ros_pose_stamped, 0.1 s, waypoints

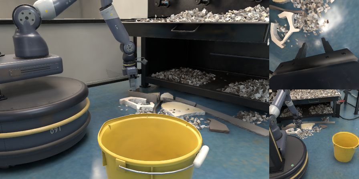R 506 -205 202, 10 -5 -99, -56 -83 -2, 53. Camera -370 -1095 561, 68 68 -29, 70 -71 -1
pose: {position: {x: 0.5060, y: -0.2051, z: 0.2021}, orientation: {x: 0.955, y: -0.292, z: 0.057, w: 0.008}}
gripper: {position: 0.0527}

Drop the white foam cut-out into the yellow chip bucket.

pose: {position: {x: 0.5514, y: -0.1919, z: 0.1730}, orientation: {x: 0.946, y: -0.316, z: 0.067, w: 0.010}}
gripper: {position: 0.0487}
